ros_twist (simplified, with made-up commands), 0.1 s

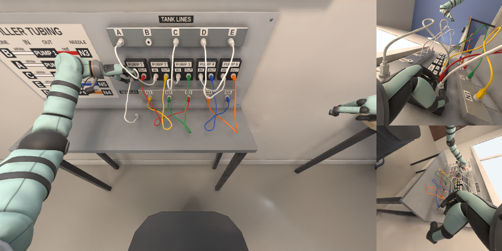R 362 -405 1132, 46 -12 -88, 26 97 1, 26, tips 13 13 91, 13 66 91, 5 37 62. L 647 239 1074, 44 -48 -76, 0 85 -53, 3, tips 15 -28 90, 16 -49 92, 5 -38 53. Base. Head 0 43. Camera 135 -1 1367, 64 0 -76, 0 -100 0

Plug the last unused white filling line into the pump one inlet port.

right_twist: {linear: {x: 0.000, y: 0.000, z: 0.000}, angular: {x: 0.00, y: 0.00, z: 0.00}}
right_gripper: {position: 0.026}
right_thumb: {thumb_x: 0.000, thumb_y: 0.000, thumb_z: 0.000}
right_index: {index_x: 0.000, index_y: 0.000, index_z: 0.000}
right_middle: {middle_x: 0.000, middle_y: 0.000, middle_z: 0.000}
left_twist: {linear: {x: 0.004, y: -0.001, z: 0.004}, angular: {x: 0.00, y: 0.00, z: 0.00}}
left_gripper: {position: 0.000}
left_thumb: {thumb_x: 0.000, thumb_y: 0.000, thumb_z: 0.000}
left_index: {index_x: 0.000, index_y: 0.000, index_z: 0.000}
left_middle: {middle_x: 0.000, middle_y: 0.000, middle_z: 0.000}
cmd_vel: {linear: {x: 0.000, y: 0.000}, angular: {z: 0.00}}
head: {pan: 0.00, tilt: 0.00}
